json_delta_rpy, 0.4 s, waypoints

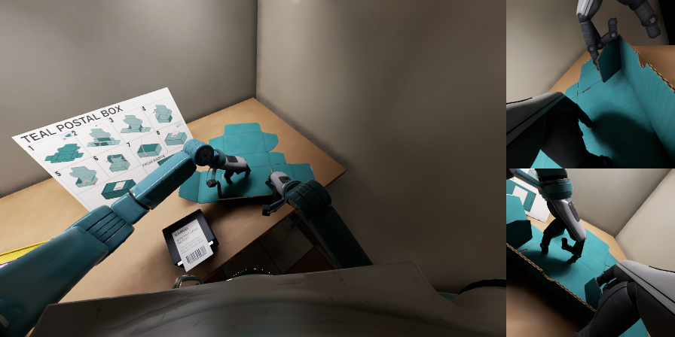R 380 -99 899, 6 14 -99, 100 1 6, 61, tips 15 -4 124, 16 100 125, 6 43 74. L 483 14 857, 1 0 -100, -38 93 -1, 35, tips 15 -13 124, 15 -81 126, 6 -44 74. Base. Head -6 54. Camera 117 -7 1416, 59 -6 -81, -10 -99 0

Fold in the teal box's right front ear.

{"right": {"position": {"x": 3.8, "y": -1.4, "z": -3.1}, "rotation": {"roll": 0.0, "pitch": 0.3, "yaw": 0.1}, "thumb": {"thumb_x": -0.1, "thumb_y": -0.1, "thumb_z": 0.0}, "index": {"index_x": 0.6, "index_y": -1.4, "index_z": 0.4}, "middle": {"middle_x": 0.0, "middle_y": 0.5, "middle_z": 0.5}}, "left": {"position": {"x": -0.7, "y": 1.0, "z": -19.9}, "rotation": {"roll": 0.2, "pitch": 0.3, "yaw": 0.0}, "grip": 0.21, "thumb": {"thumb_x": -1.1, "thumb_y": -10.9, "thumb_z": -1.0}, "index": {"index_x": 0.1, "index_y": -7.0, "index_z": -1.0}, "middle": {"middle_x": 0.0, "middle_y": 0.0, "middle_z": -0.1}}, "base": {"forward": -0.1, "left": 0.1, "turn_left": 0.0}}
